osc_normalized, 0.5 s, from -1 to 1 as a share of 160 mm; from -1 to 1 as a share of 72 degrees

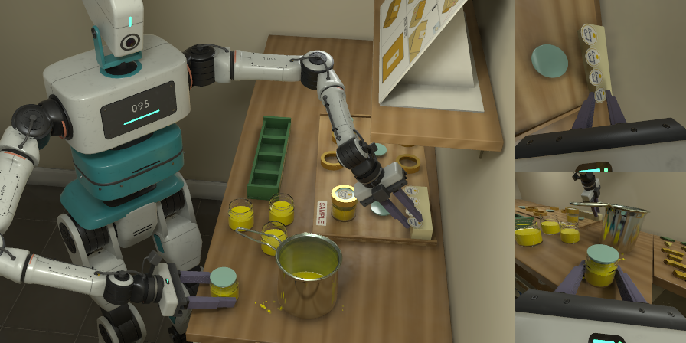R 511 -18 21, 32 88 -34, 94 -34 0, 67. L 635 480 62, 44 47 -77, 52 56 64, 26. Base. Camera 1497 -656 1290, -63 47 -61, 61 80 -1

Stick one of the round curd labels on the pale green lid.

[0.000, 0.000, 0.000, 0.000, 0.000, 0.000, 0.16, 0.038, 0.046, 0.126, 0.000, 0.000, 0.000, 0.59, 0.000, 0.000, 0.000]
